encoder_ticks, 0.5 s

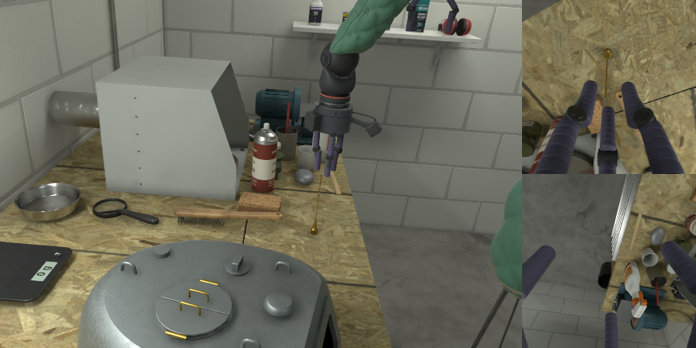R joints -30 21 14 81 -18 75 37, 494 7 468, 0 0 -100, 0 100 0, 102. L joints 14 18 33 89 -31 39 59, 498 297 183, 0 0 -100, -75 66 0, 28. Torso joints 415. Camera -78 1029 587, 66 -61 -42, -66 -75 6
1705,2290,2202,2974,1844,2901,2464,102,2205,2254,2426,3058,1690,2495,2725,28,415

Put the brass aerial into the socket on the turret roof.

1704,2289,2202,2975,1844,2901,2464,102,2238,2341,2484,2976,1641,2434,2968,26,415
